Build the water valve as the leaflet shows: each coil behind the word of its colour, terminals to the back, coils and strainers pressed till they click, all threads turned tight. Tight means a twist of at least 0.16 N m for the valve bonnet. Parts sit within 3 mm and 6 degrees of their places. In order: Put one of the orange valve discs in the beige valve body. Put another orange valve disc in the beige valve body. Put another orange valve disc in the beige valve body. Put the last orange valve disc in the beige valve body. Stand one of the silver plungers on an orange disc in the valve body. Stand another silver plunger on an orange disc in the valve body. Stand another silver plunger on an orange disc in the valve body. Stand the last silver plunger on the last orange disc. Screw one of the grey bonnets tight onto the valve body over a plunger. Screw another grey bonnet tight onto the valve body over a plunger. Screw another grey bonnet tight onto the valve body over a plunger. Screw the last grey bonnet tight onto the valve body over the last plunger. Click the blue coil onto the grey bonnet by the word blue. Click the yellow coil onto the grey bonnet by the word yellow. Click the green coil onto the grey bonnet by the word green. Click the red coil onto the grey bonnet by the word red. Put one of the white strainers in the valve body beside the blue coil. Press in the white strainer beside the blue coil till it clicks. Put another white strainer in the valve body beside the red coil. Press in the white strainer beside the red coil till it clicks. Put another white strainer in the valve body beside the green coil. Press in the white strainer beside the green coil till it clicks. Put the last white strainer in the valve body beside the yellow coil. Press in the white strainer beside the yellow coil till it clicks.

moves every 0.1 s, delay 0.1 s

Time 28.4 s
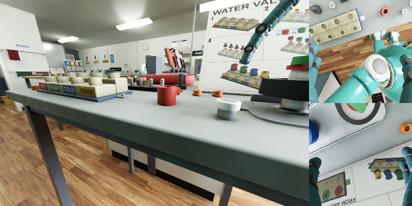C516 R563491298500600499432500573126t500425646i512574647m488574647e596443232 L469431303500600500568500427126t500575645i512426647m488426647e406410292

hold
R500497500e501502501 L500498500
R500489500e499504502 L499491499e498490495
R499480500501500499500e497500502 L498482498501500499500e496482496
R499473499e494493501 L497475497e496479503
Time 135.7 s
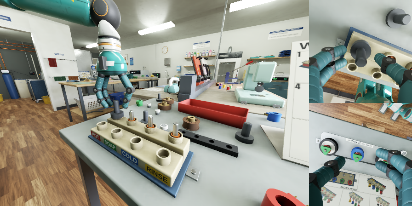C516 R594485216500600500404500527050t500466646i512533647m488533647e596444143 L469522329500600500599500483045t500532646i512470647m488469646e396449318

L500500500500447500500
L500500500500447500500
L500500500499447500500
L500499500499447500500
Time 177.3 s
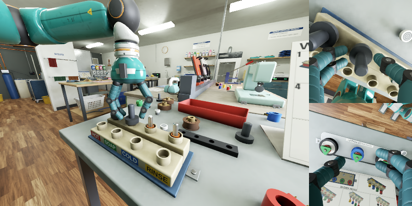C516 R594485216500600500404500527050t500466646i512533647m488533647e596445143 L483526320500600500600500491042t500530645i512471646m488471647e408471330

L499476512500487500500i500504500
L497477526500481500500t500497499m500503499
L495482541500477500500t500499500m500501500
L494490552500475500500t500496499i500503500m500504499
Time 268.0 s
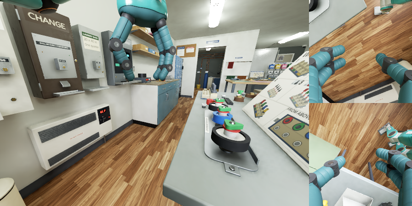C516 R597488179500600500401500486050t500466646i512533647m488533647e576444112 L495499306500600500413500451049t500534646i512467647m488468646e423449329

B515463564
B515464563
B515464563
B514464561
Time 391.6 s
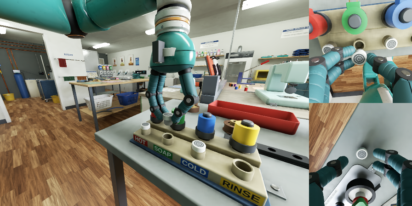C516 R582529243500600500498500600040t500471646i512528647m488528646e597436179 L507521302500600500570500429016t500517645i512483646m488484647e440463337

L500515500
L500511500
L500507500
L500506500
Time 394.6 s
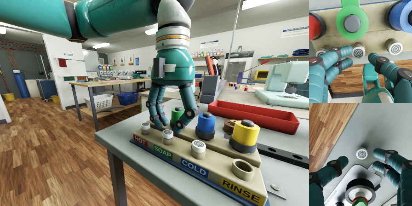C516 R582529243500600500498500600040t500471646i512528647m488528646e597436179 L507526302500600500570500429022t500520646i512481647m488481647e441465337

Lt500495500i500505500m500506500
Lt500495500i500505500m500505500
Lt500495500i500505500m500506500
Lt500495500i500505500m500506500
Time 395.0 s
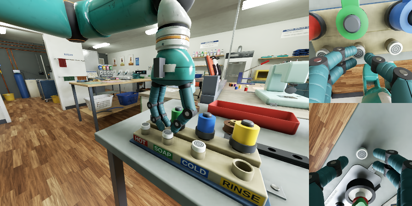C516 R582529243500600500498500600040t500471646i512528647m488528646e597436179 L507526302500600500570500429009t500514646i512487647m488487647e441465337

Lt500495500i500505500m500506500
Lt500495500i500505500m500506500
Lt500495500i500505500
Lt500497499i500503499m500503499
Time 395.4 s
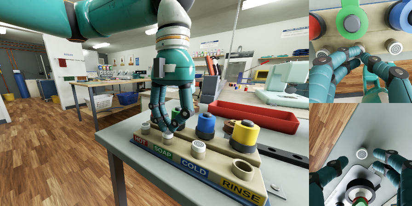C516 R582529243500600500498500600040t500471646i512528647m488528646e597436179 L507526302500600500570500429000t500508646i512492647m488494647e441465337

L500503500t500489495i500509496m500510496
L500505500t500480488i500516492m500517491
L500505500t500479487i500517491m500518490
L499505500t500486492i500511495m500512494
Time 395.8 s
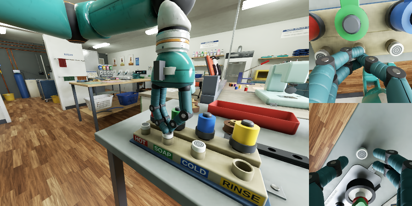C516 R582529243500600500498500600040t500471646i512528647m488528646e597436179 L508528302500600500570500429000t500502643i512498645m488498646e441466337

L499505500t500494497i500505498m500506497
L499506500t500501500i500499500m500500501
L499509500t500492495i500506497m500506497
L499510501t500482489i500513493m500514492
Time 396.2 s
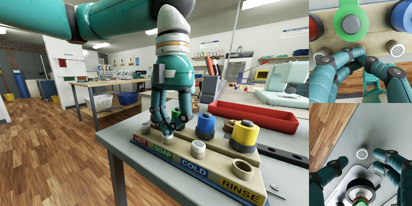C516 R582529243500600500498500600040t500471646i512528647m488528646e597436179 L508529302501600500570500429000t500504643i512497645m488499645e441467337

L499511500t500477486i500517491m500518490
L499512500t500478487m500517491
hold
hold
R503504501 L500505499
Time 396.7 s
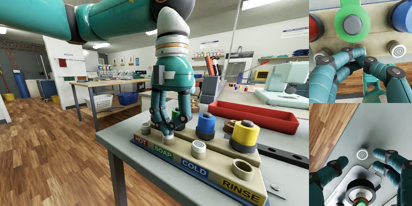C516 R582530243499600500498500600040t500471646i512528647m488528646e597436179 L508529302501600500570500429000t500501642i512499644m488500644e441467337

R504510501 L500499499t500481488i500515492m500516492
R505514501 L500494499t500492494i500506496m500506496
R504515500 L500488500t500512501i500488501m500487501
R502515499 L499481501t500526503i500475502m500475502
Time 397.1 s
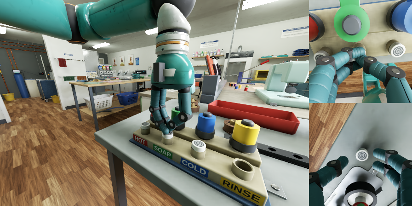C516 R583532243499600500498500600040t500471646i512528647m488528646e598438180 L507528302500600500570500429000t500500642i512499644m488499644e441466337

R500513500t500504500i500496500m500496500 L497476504t500526504i500475503m500475503
R500510500t500504499i500497499m500498500 L492471511m500482502
R500507500t500513496i500490497m500491498 L487470519
Rt500503500i500497500m500498500 L480477529t500503500e467483493
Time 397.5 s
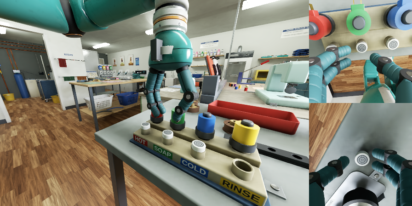C516 R583539243500600500498500600035t500474645i512526647m488526646e598441181 L506518304500600500570500429034t500526646i512475647m488475647e438461336

Rt500510497i500491498m500492498 L475486537i500499500e461486490
Rt500495502i500503501m500502501 L473494538
Ri500503501 L474498537
L478501531
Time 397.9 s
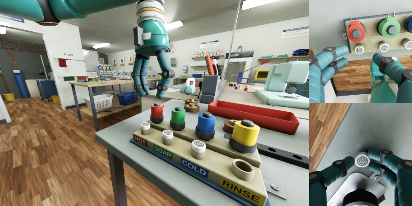C516 R583539243500600500498500600021t500482643i512519645m488520645e598441181 L497510316500600500570500429039t500529646i512472647m488472647e422455333

R500501500 L483500525
L489500517
L493500511
hold
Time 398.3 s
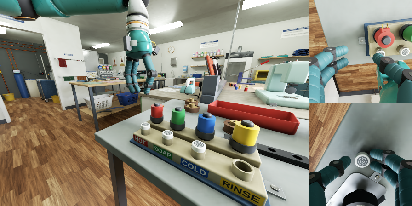C516 R583540243500600500498500600031t500476645i512523646m488524646e599442182 L489511329500600499570499429040t500529646i512472647m488472647e413454329

L499501501
L500501500
hold
Rt500504500i500496500m500496500
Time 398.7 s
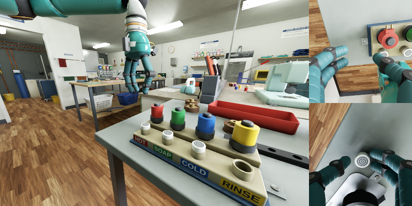C516 R583540243500600500498500600031t500475645i512524646m488524646e599442182 L487511331500600499570500429040t500529646i512472647m488472647e412454329

Rt500505500i500495500
Rt500505500m500496500
Rt500505500i500495500m500496500
Rt500505500i500495500m500496500
Rt500505500i500495500m500496500
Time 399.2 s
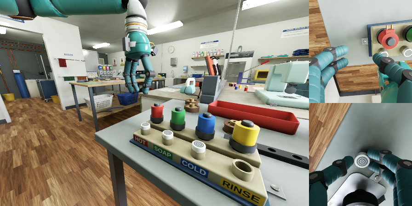C516 R583540243500600500498500600021t500481645i512519647m488519646e598442182 L487511331500600499570500429040t500529646i512472647m488472647e412454329

Rt500499500i500500499m500496500
Rt500503499i500498499m500499500
Rt500506497i500495498m500497498
Rt500508497
